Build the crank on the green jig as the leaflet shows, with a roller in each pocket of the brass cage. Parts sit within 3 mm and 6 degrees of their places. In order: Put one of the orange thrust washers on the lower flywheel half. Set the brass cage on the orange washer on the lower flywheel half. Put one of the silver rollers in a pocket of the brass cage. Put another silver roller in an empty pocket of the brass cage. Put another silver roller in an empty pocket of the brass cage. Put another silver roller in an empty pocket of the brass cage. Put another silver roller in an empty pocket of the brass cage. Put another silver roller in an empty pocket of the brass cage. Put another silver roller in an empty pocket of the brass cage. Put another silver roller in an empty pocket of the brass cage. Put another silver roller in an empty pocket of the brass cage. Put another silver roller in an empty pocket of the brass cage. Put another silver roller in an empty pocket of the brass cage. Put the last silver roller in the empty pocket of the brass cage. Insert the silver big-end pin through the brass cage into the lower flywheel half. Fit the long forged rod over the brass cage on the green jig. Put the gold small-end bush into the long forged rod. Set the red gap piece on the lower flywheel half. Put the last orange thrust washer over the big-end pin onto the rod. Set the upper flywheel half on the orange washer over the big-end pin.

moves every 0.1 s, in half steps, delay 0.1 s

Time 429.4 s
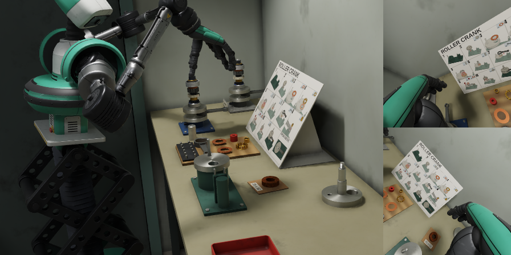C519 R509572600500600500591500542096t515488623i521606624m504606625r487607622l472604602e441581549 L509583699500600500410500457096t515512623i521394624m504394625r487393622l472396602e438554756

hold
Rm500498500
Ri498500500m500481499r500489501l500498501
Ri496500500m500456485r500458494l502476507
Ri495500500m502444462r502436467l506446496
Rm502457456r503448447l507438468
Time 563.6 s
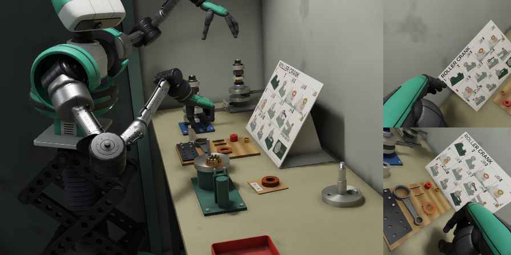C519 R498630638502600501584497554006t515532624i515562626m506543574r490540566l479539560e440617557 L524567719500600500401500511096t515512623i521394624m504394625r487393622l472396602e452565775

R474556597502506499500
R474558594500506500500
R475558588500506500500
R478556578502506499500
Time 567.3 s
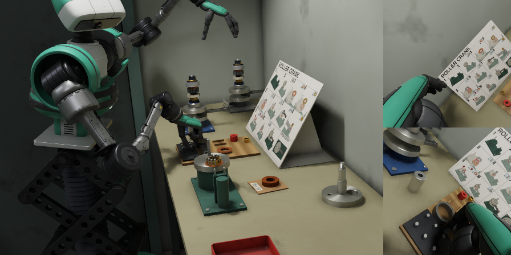C519 R490655669503600501587497549000t515536625i516557626m506543574r490540566l479539560e441630578 L524567719500600500401500511096t515512623i521394624m504394625r487393622l472396602e452565775

Rt500504500i500494500
R500500500t501504498i501495498
Rt501508497i501491496m500500497r500500497l500500498
Ri501494497
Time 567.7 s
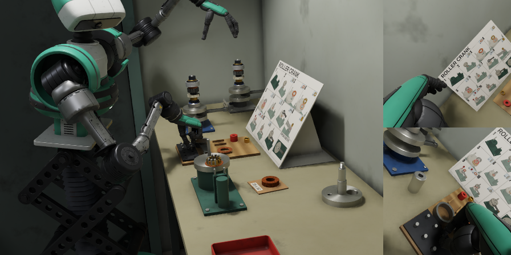C519 R490655669503600502587497549000t515536625i516554626m506543574r490540566l479539560e441630578 L524567719500600500401500511096t515512623i521394624m504394625r487393622l472396602e452565775

R500498500t501507497i500498498m500500497r500500497l501500497
R499496498t501506498i500499499m500500497r500500497
R499490498t501507498i500499499m500500497l500500498
R499486498i500499498r500501498l500501498
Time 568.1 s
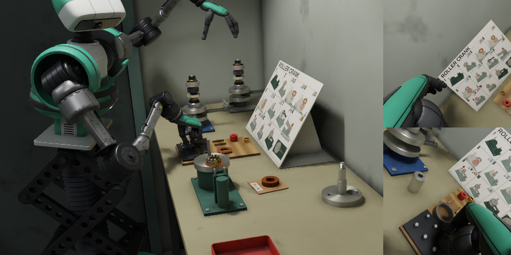C519 R490655669503600501587497549000t515535625i516553626m506543570r490540562l479539556e441630578 L524567720500600500401500511096t515512623i521394624m504394625r487393622l472396602e452565775

R500478497
R505468486500502500500
R510456467500504500500
R514448443500506500500
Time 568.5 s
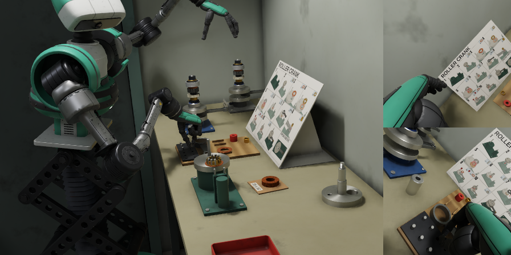C519 R491650667503600502588497548000t515538624i516556625m506543569r490541561l479540555e442629577 L524567720500600500401500511096t515512623i521394624m504394625r487393622l472396602e452565775

R519440424500510500500t501504499i501495499
R524438413500512500500
R526438406498512501500
R526440403498512501500t500505498i501493498m500501499r500501499l500500499
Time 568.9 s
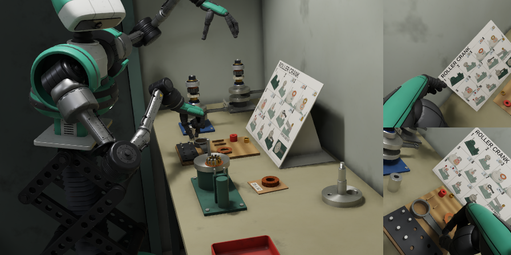C519 R495638652503600502591497542000t515538624i516556626m506543569r490541561l479540555e441624567 L524567719500600500401500511096t515512623i521394624m504394625r487393622l472396602e452565775

R528442402498512501500t500507498m500501498r500501498e489462440
R528446399500512500500i501492497m500500497l500501498e483460440
R528450399500512500500i501493497m500500497r500501498e477460442
R528454397500514500500t501504499i501496499m500500499
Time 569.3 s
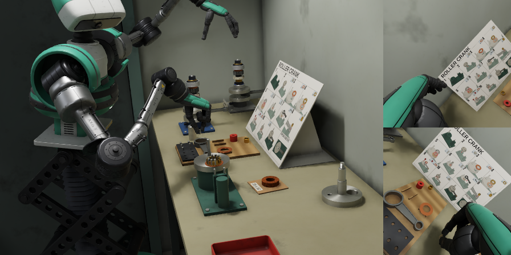C519 R500627631503600501594497534000t515538624i516555625m506544566r490542559l478541553e437616554 L524567720500600500401500511096t515512623i521394624m504394625r487393622l472396602e452565775

R530458395498514501500m500500501r500500501l500500501
R529464394498512501500
R529474391500512500500m500500502
R531488390499512498500
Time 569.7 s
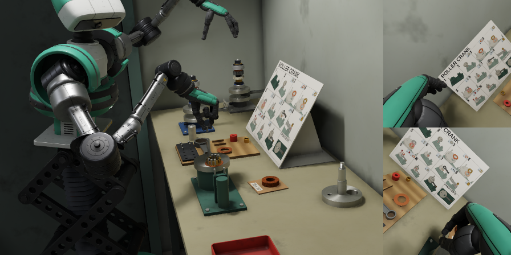C519 R506618610503600501597497526000t515537624i517556626m506544567r490542559l478541554e430609545 L524567720500600500401500511096t515512623i521394624m504394625r487393622l472396602e452565775

R528510397499512498500
R524536413498512501500i500494498
R516554439498510501500t501506498
R508554468500506500500t501507498i501493497m500500499r500500499
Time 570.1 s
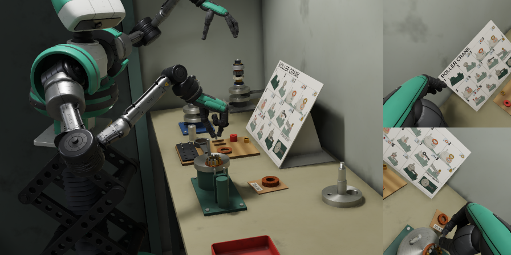C519 R511622591503600501598497518000t515537624i516555626m506544568r490542560l478541554e421606539 L524567719500600500401500511096t515512623i521394624m504394625r487393622l472396602e452565775

R504540489i501492497m500500498l501500499
R500520497t501504499i501495498
Rt500504499i500496499
Rm500500501r500500501l500499501
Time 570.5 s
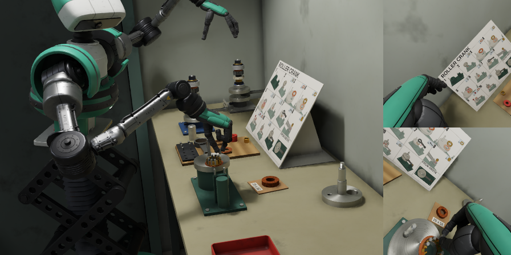C519 R512629588503600501599497516000t515537624i516555625m506544566r490542559l479541553e418606539 L524567719500600500401500511096t515512623i521394624m504394625r487393622l472396602e452565775

hold
hold
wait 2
R500502500
R499506498
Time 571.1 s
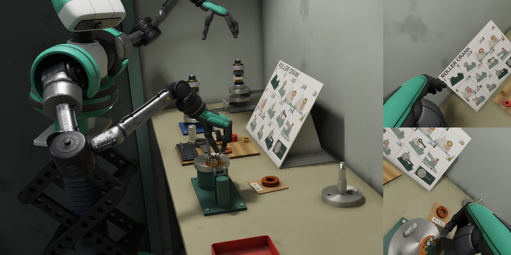C519 R512629588503600501599497516000t515537624i516556626m506544567r490542560l478540554e418606539 L524567719500600500401500511096t515512623i521394624m504394625r487393622l472396602e452565775

R498510497
R498510497
R500512500
R500510500
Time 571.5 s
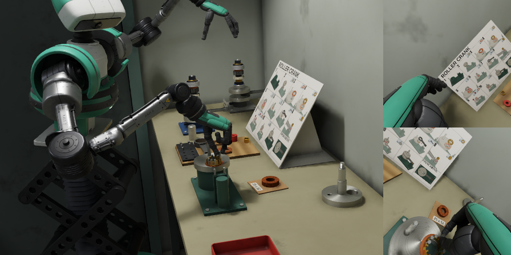C519 R512631587503600501599497516000t515537624i516556626m506544567r490542560l478540554e417606539 L524567719500600500401500511096t515512623i521394624m504394625r487393622l472396602e452565775

hold
R500498500
hold
R500500500
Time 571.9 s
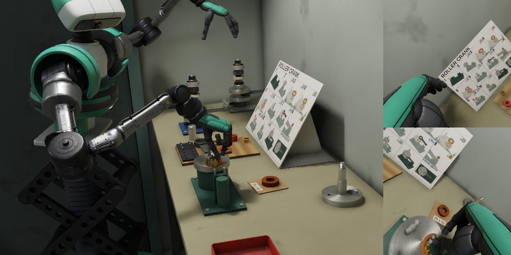C519 R512632588503600501599497516000t515537624i516555626m506544567r490542560l478540554e417607539 L524567720500600500401500511096t515512623i521394624m504394625r487393622l472396602e452565775

hold
hold
hold
hold
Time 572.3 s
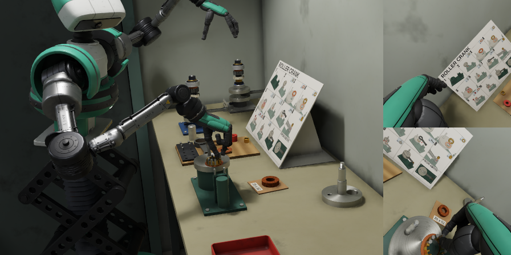C519 R512632588503600501599497516000t515537624i516555626m506544567r490542560l478540554e417607539 L524567720500600500401500511096t515512623i521394624m504394625r487393622l472396602e452565775

R500498500
hold
R500496500
R499498498
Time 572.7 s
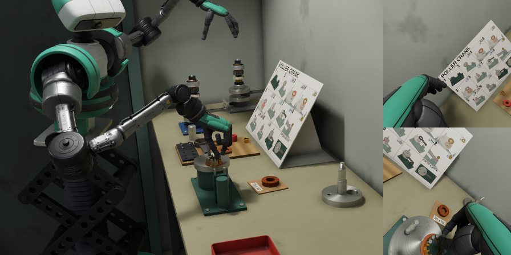C519 R512632587503600501599497516000t515537624i516555626m506544567r490542560l478540554e417607539 L524567719500600500401500511096t515512623i521394624m504394625r487393622l472396602e452565775

R499502498
R499506498
hold
R500498500
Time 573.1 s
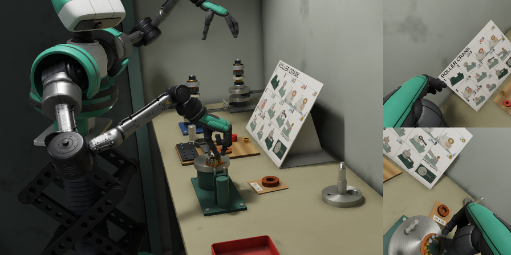C519 R512632587503600501599497516000t515538624i516555626m506544567r490542560l478540554e417606539 L524567719500600500401500511096t515512623i521394624m504394625r487393622l472396602e452565775

R500498500
hold
hold
hold
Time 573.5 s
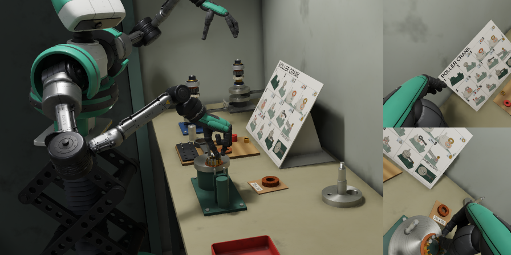C519 R512632587503600501599497516000t515537624i516555626m506544567r490542560l478540554e417606539 L524567719500600500401500511096t515512623i521394624m504394625r487393622l472396602e452565775

hold
hold
R500498500
R500496500
hold
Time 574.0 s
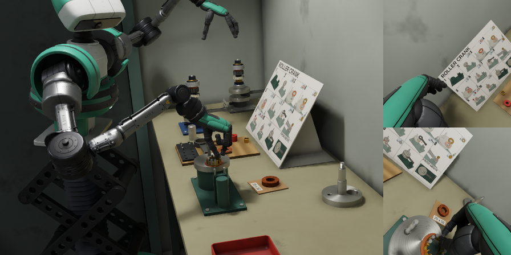C519 R512632587503600501599497516000t515537624i516555626m506544567r490542560l478540554e417606539 L524567719500600500401500511096t515512623i521394624m504394625r487393622l472396602e452565775

R500498497
R500502497
R499506498
R500506500
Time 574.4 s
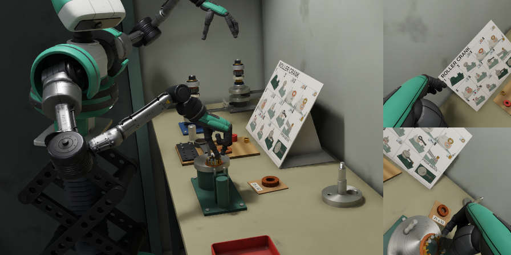C519 R512632587503600501599497516000t515537624i516555626m506544567r490542560l478540554e417606539 L524567719500600500401500511096t515512623i521394624m504394625r487393622l472396602e452565775

R500500500
Ri501495498m500499501
hold
hold
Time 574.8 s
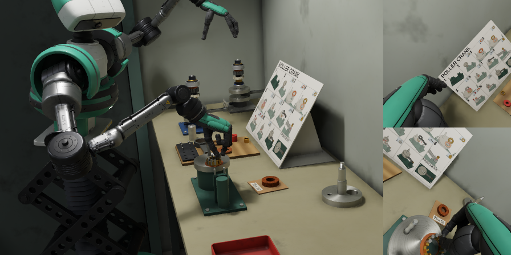C519 R512632587503600501599497516000t515537624i516555625m506544568r490542560l478540554e417606539 L524567719500600500401500511096t515512623i521394624m504394625r487393622l472396602e452565775

hold
hold
hold
R500498500
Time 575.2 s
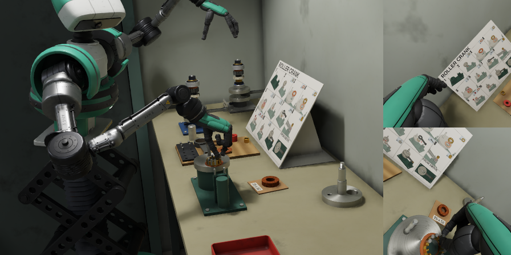C519 R512632587503600501599497516000t515537624i516555625m506543568r490542560l478540554e417606539 L524567719500600500401500511096t515512623i521394624m504394625r487393622l472396602e452565775

R500496500
hold
R499496498
R499500498
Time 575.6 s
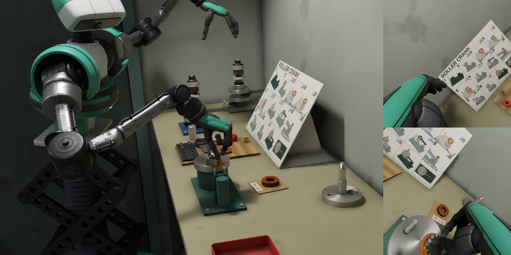C519 R512631587503600501599497516000t515537624i516555625m506543568r490542560l478540554e417606539 L524567719500600500401500511096t515512623i521394624m504394625r487393622l472396602e452565775

R499504498
R499508498
hold
R500498500
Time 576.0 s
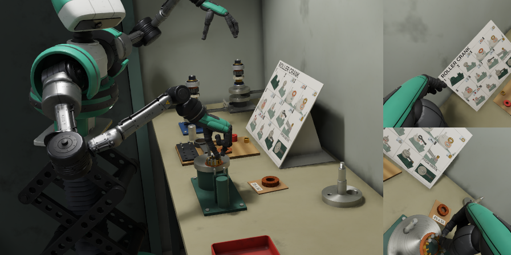C519 R512632587503600501599497516000t515537624i516555625m506543568r490542560l478540554e416606539 L524567719500600500401500511096t515512623i521394624m504394625r487393622l472396602e452565775

R500498500
hold
hold
hold
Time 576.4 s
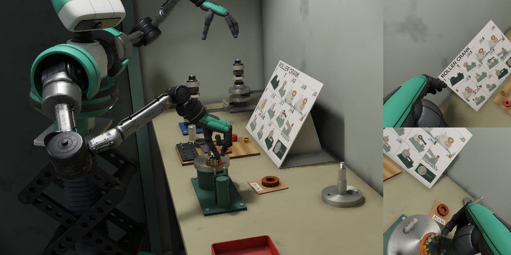C519 R512632587503600501599497516000t515537624i516555625m506543568r490542560l478540554e416606539 L524567719500600500401500511096t515512623i521394624m504394625r487393622l472396602e452565775

hold
hold
R500498500
R500496500
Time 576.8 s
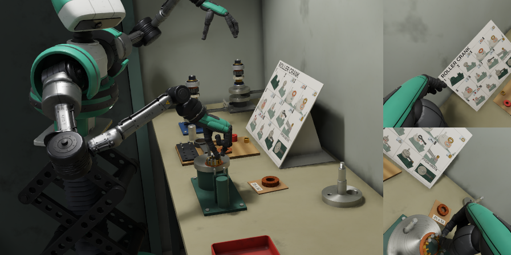C519 R512632587503600501599497516000t515537624i516555625m506543568r490542560l478540554e416606539 L524567719500600500401500511096t515512623i521394624m504394625r487393622l472396602e452565775

R498496501
R497498502
R497502502
R498506501
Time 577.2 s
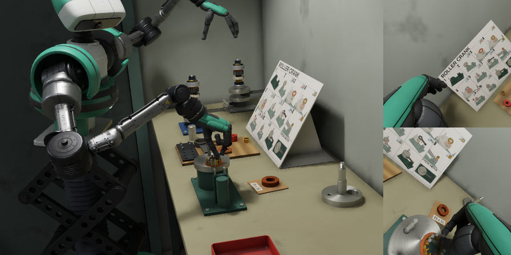C519 R511632587503600501599497516000t515537624i516555625m506543568r490542560l478540554e416606539 L524567719500600500401500511096t515512623i521394624m504394625r487393622l472396602e452565775

R500506500
R500504500
R500498500
hold
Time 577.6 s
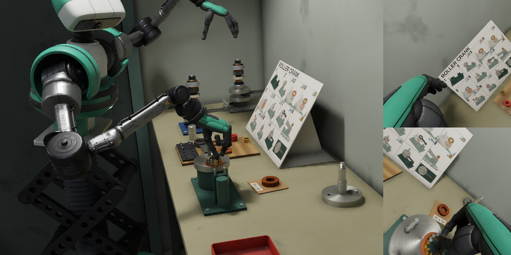C519 R511632587503600501599497516000t515537624i516555625m506543568r490542560l478540554e416606539 L524567720500600500401500511096t515512623i521394624m504394625r487393622l472396602e452565775

Rt502504499i500497499r500500501
hold
hold
hold
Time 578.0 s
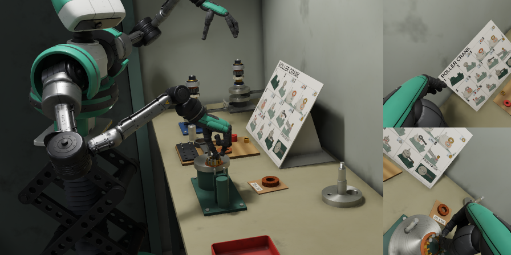C519 R511632587503600501599497516000t516537625i516555625m506543568r490542561l478540554e416606539 L524567719500600500401500511096t515512623i521394624m504394625r487393622l472396602e452565775

hold
R500498500
R502496499
R504496499
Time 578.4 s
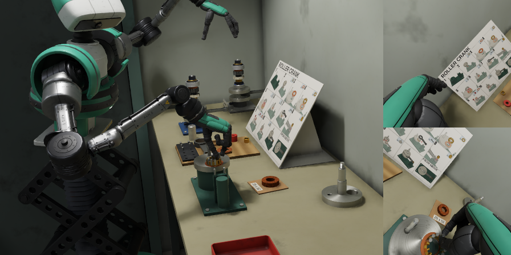C519 R511632587503600501599497516000t516537625i516555625m506543568r490542561l478540554e416606539 L524567719500600500401500511096t515512623i521394624m504394625r487393622l472396602e452565775

R506500498
R504504499
R503506500
R500504500
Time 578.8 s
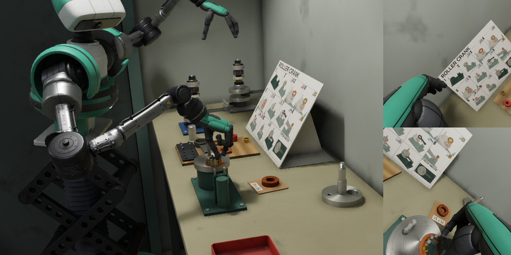C519 R512632587503600501599497516000t516537625i516555625m506543568r490542561l478540554e417607539 L524567719500600500401500511096t515512623i521394624m504394625r487393622l472396602e452565775

R500498500
R499498498t500505498
hold
hold
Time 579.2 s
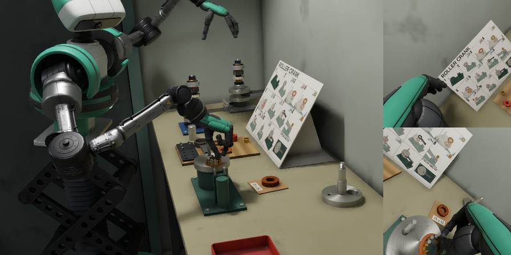C519 R512632587503600501599497516000t516538624i516555625m506543568r490542561l478540554e417607539 L524567719500600500401500511096t515512623i521394624m504394625r487393622l472396602e452565775

hold
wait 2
R500498500
R500496500
R498496504
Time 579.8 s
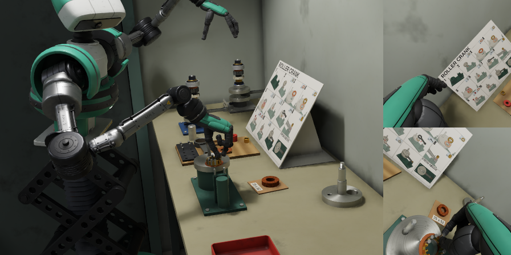C519 R512632587503600501599497516000t515538624i516555625m506543568r490542561l478540554e417607539 L524567719500600500401500511096t515512623i521394624m504394625r487393622l472396602e452565775

R495498507
R495502507t500504499i501496499
R497506502
hold
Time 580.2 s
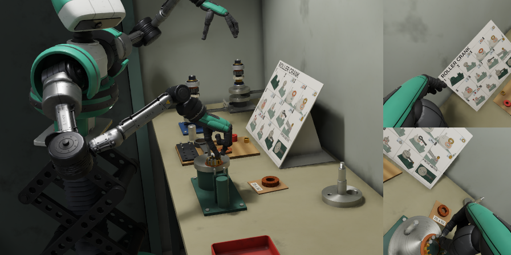C519 R512632588503600501599497516000t515538624i516555625m506543568r490542561l478540554e417607539 L524567719500600500401500511096t515512623i521394624m504394625r487393622l472396602e452565775

R498504501
R498504501
R498508501
R498510501
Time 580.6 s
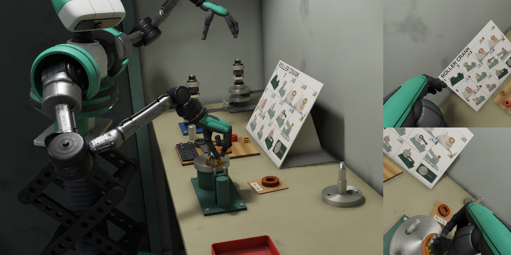C519 R511633588503600501599497516000t515537624i517555626m506543568r490542561l478540554e416607539 L524567719500600500401500511096t515512623i521394624m504394625r487393622l472396602e452565775

R500512503
R500510503
hold
R500498500
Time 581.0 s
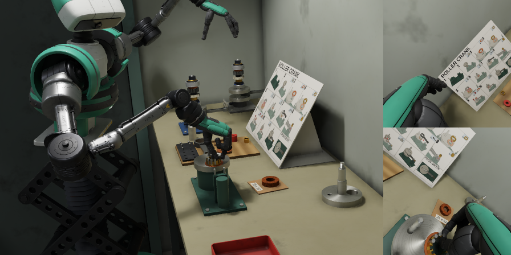C519 R511635588503600501599497516000t515537624i517555625m506543568r490542561l478540554e416608539 L524567719500600500401500511096t515512623i521394624m504394625r487393622l472396602e452565775

hold
R500500500
hold
hold
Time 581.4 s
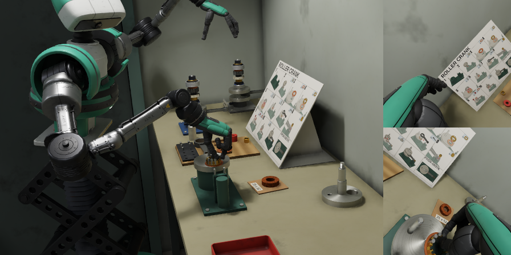C519 R511635588503600501599497516000t515537624i517555625m506543568r490542561l478540554e416608539 L524567719500600500401500511096t515512623i521394624m504394625r487393622l472396602e452565775

hold
Rt500503499i500497499
Rt500501500i500499500
Rt500499500i500501500
Rt500499500i500501500
